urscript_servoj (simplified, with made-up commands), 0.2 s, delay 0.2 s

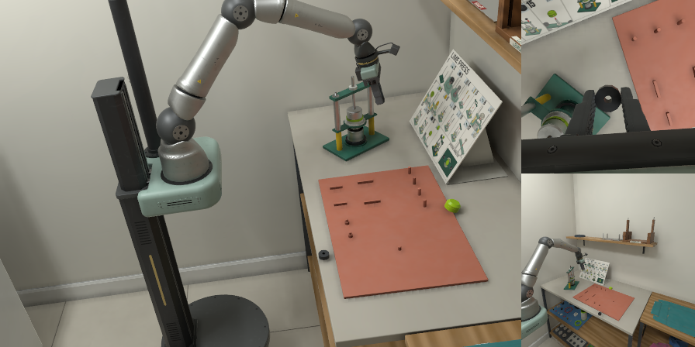R joints -20 35 -16 82 4 52 21, 669 78 245, 23 -7 -97, -27 -96 0, 29. Torso joints 590. Base. Camera 310 -1575 1086, -2 84 -54, 99 -6 -13
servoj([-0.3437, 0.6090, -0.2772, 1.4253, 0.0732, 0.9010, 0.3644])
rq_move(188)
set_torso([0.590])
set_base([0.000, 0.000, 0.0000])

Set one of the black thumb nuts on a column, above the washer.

servoj([-0.4969, 0.6621, -0.2755, 1.1810, 0.0386, 1.1111, 0.5512])
rq_move(203)
